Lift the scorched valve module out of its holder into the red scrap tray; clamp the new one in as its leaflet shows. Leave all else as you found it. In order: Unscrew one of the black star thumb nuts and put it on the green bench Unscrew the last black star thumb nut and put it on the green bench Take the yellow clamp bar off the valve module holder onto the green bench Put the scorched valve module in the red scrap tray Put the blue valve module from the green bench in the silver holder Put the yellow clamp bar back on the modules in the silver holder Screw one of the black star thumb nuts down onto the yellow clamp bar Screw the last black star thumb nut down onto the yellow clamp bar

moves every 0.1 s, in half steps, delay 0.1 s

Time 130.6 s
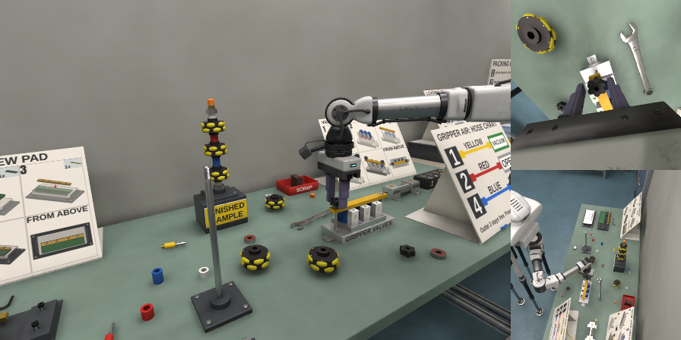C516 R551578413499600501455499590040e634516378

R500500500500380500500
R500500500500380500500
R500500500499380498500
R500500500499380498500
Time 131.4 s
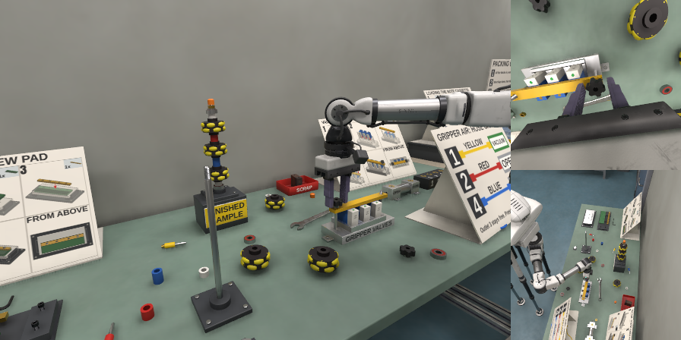C516 R551578413500600500419499442040e634519379

R500500500500496500500
R500500500500508500500
R500500500500550500500e500504500
R500500500500596500500
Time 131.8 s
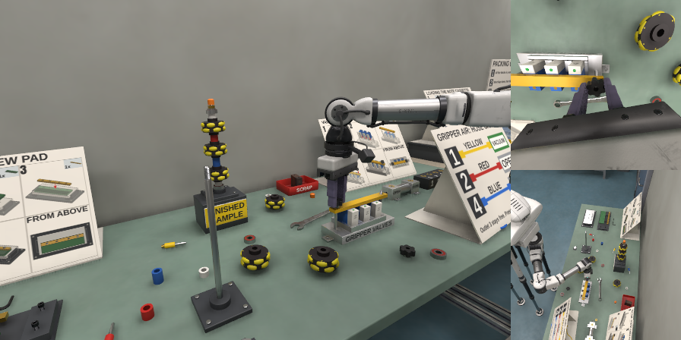C516 R551578413500600500422500437029e634519379

R500500500498618501500
R500500500501622502500
R500500500501622502500
R500500500501622502500
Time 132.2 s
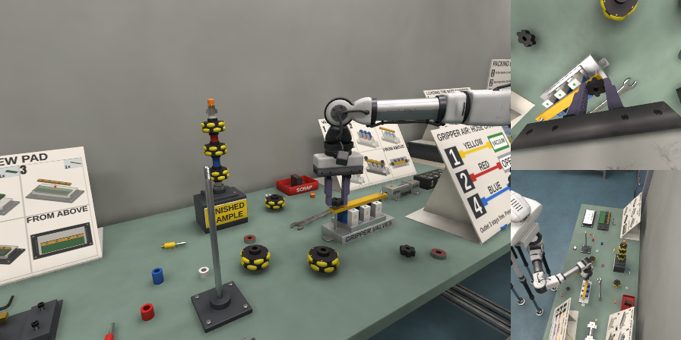C516 R551578413500600500400500505029e634518379

R500500500501622502500e502500499
R500500500501622502500
R502500499501622502500
R502500499501624502500
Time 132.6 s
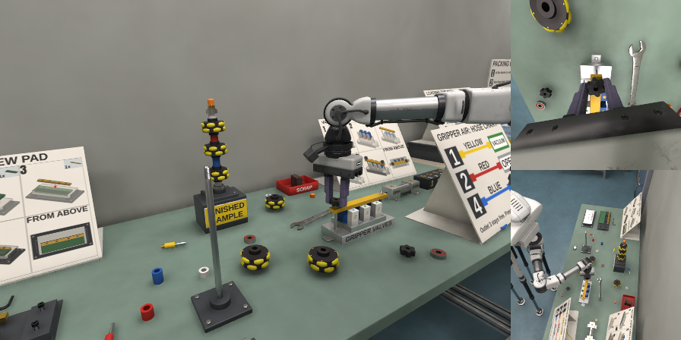C516 R550578413501600500441501581029e634517379

R502500499501624502500
R502500499503622501500
R502500499503622501500
R501500497503622501500
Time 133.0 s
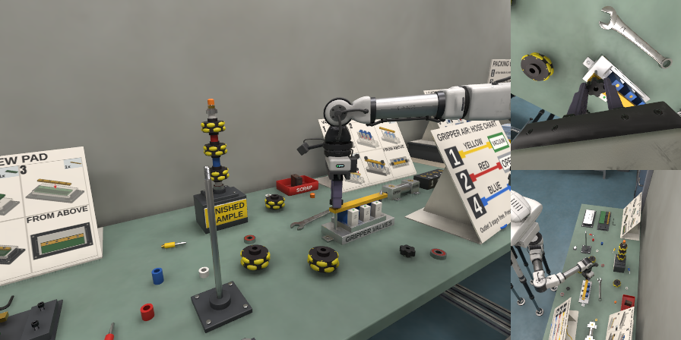C516 R550578413500600499526501596029e633514379

R501500497503622501500e503494496
R501500497502622499500
R501500497500622500500
R501500497500622500500
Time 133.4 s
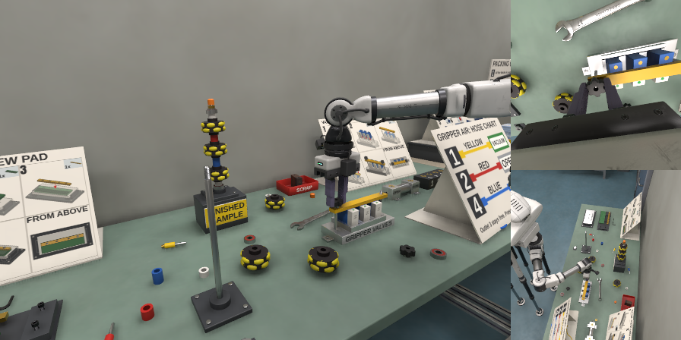C516 R551578414500600500596500530029e634512378

R501500497500624500500
R500500496500624500500
R500500496500622500500e499488498
R498500496500622500500
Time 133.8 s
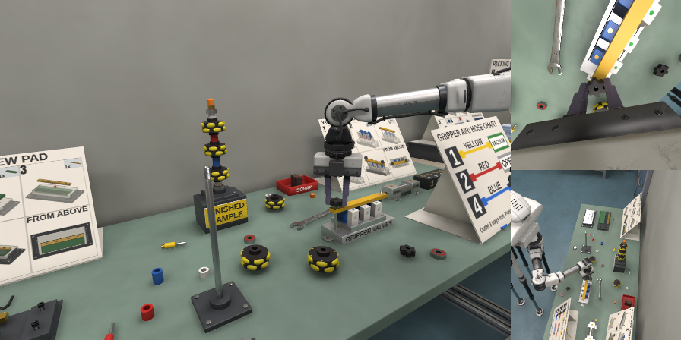C516 R551578414500600500588500453029e633509378

R498500496500622500500
R498500496501614502515
R499500498500572500511
R499500498500528500500
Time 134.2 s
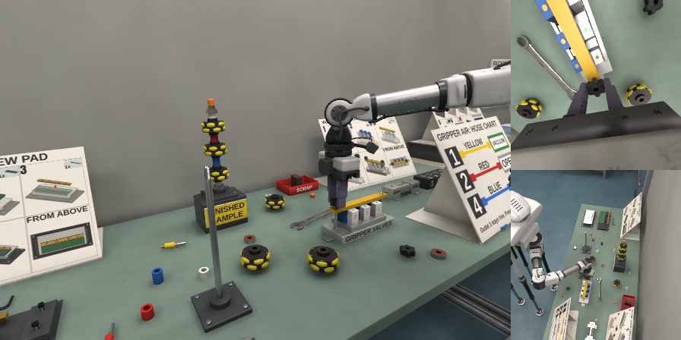C516 R551578413500600500521500402029e633505378

hold
R500500500501492502500
R500500500500450500500
R500500500500406500500e504522503
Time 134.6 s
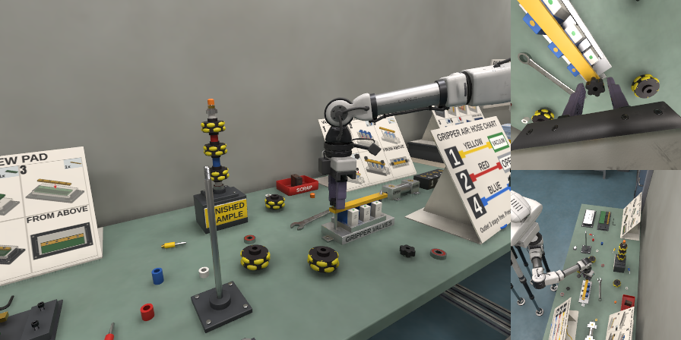C516 R551578413500600500511500401040e633505378

R500500500500384500500
R500500500500380500500
R500500500502380499500
R500500500502380499500
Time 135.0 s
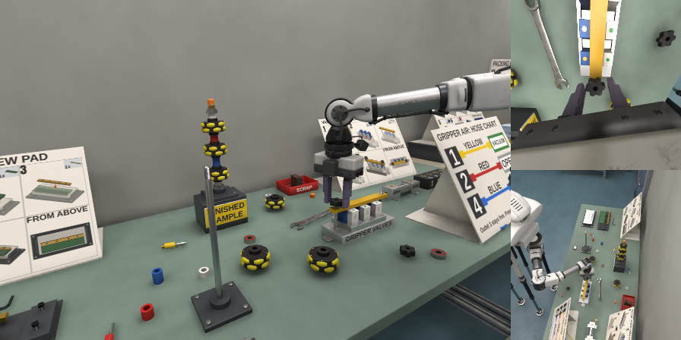C516 R551578413500600500576500435040e633509378

R500500500500380500500
R500500500500380500500
R500500500500382500500
R500500500501382497500
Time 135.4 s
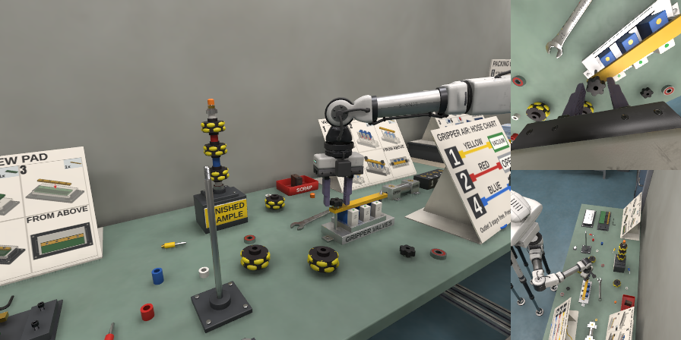C516 R551578413499600500598501517040e634511378

R500500500502380499500e501520502
R500500500500380500500
R500500500499380498500
R500500500499380498500
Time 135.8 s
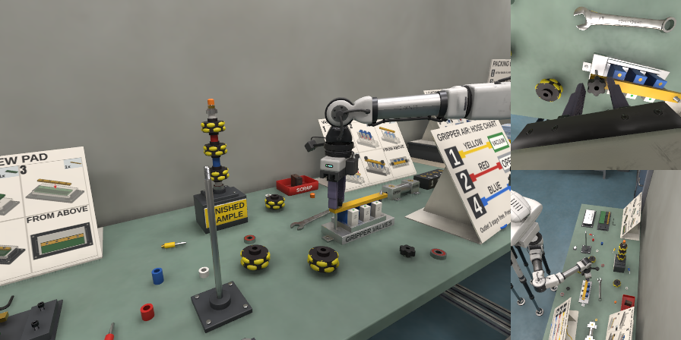C516 R551578413500600500550500587040e634514378

R500502500500380500500
R500502500500380500500
R500500500500380500500
R500498500500380500500
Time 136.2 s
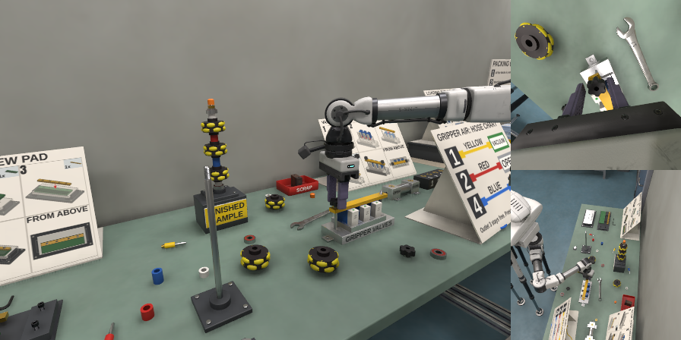C516 R551578413500600500465500594040e634516378

R500500500499380498500
R500500500499380498500
R500500500500380500500e502512499
R500500500500380500500
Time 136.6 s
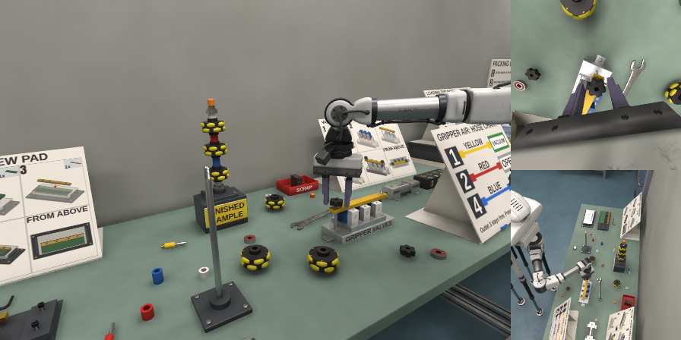C516 R551578413500600500406500533040e634517379

R500500500500380500500
R500500500500388500460
R500500500500430500500
R500500500502474499500
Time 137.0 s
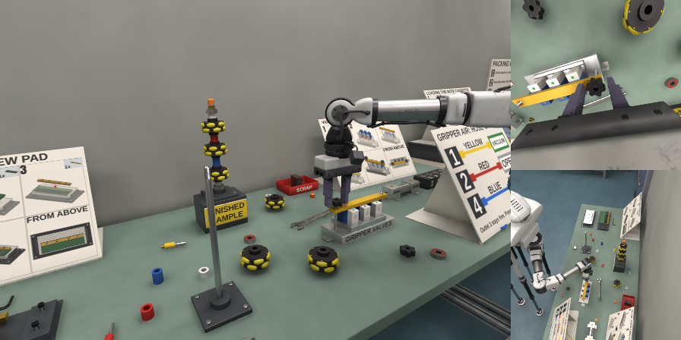C516 R551578413499600500413499451040e634519378

hold
R500500500500500500500
hold
hold
hold
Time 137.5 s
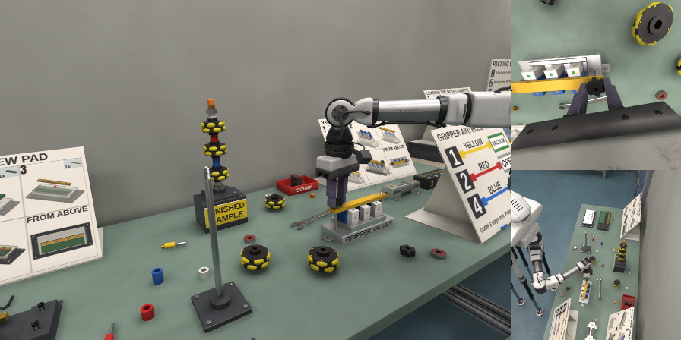C516 R551578413499600501419500441029e634519378

R500500500500550500500
R500500500498600501500
R500500500498620501500e500496500
R500500500498622501500
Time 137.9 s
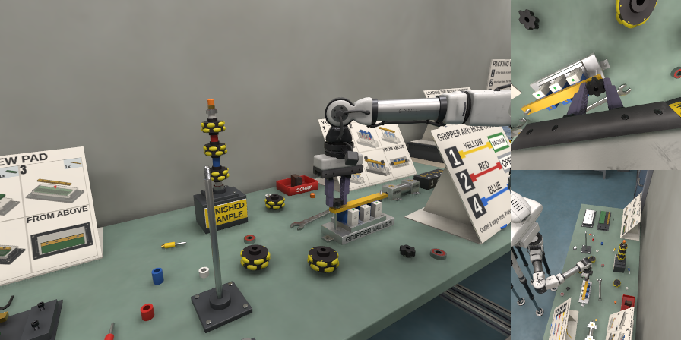C516 R551578413500600500402500483030e634518379

R500500500498622501500
R500500500501622502500e502500499
R500500500501622502500
R500500500501622502500
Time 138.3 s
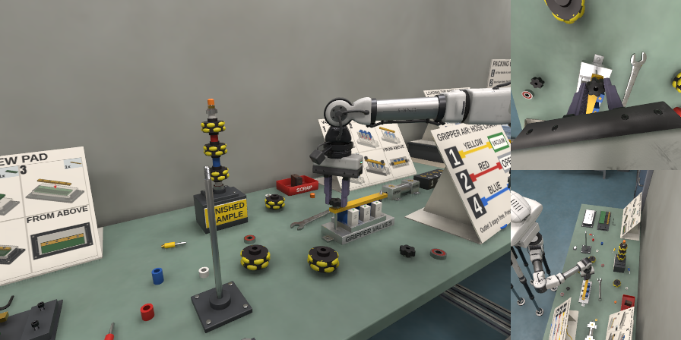C516 R551578413500600500425500566029e634517379

R502500499501622502500
R502500499501624502500
R502500499501624502500
R502500499501622502500
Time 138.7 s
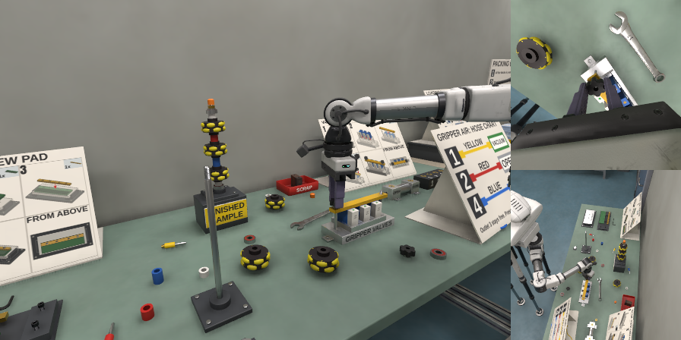C516 R550578413500600500504500600030e634515379

R501500497501622502500e503494496
R501500497500622500500
R501500497500622500500
R501500497500622500500
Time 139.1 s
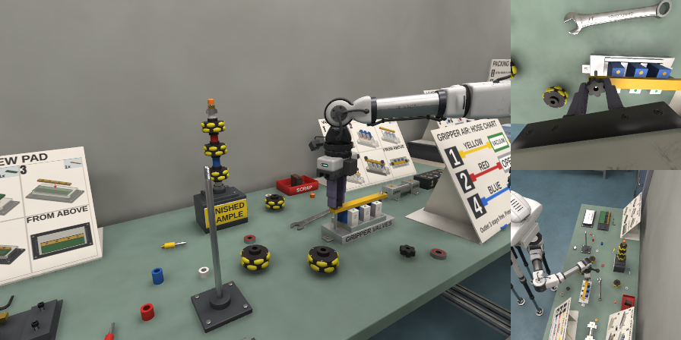C516 R551578414500600500580500560029e634513378

R501500497500622500500e501490497
R501500497500622500500
R501500497501622502500
R501500497501622502500e501488497
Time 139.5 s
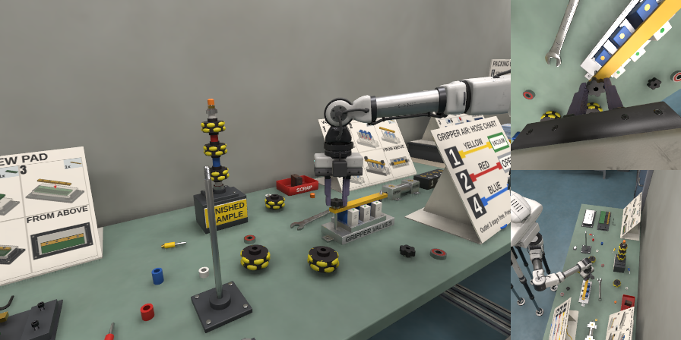C516 R551578414500600500597500475029e633511378

R501500497501624502500
R498500496501616502514
R499500498501572502511
R499500498501526502500
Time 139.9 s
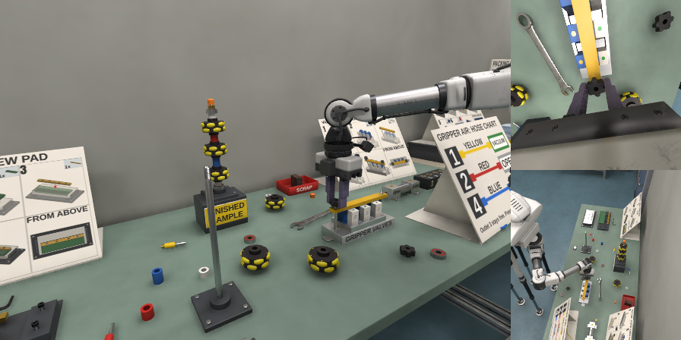C516 R551578413500600500546500411029e633507378

hold
R499500498502492499500
R500500500500452500500
R500500500500406500500
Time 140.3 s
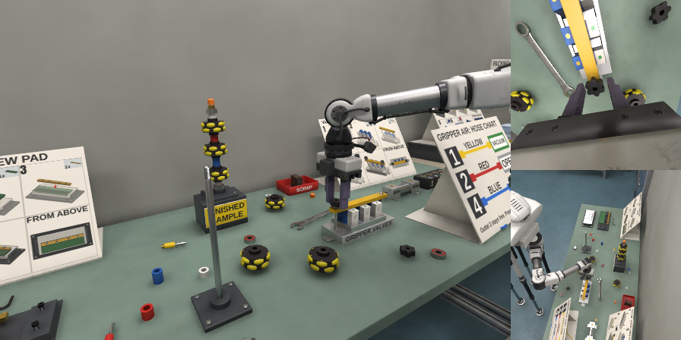C516 R551578413500600500554500416040e633507378

R500500500500384500500
R500500500500380500500e503518501
R500500500500380500500
R500500500502382499500
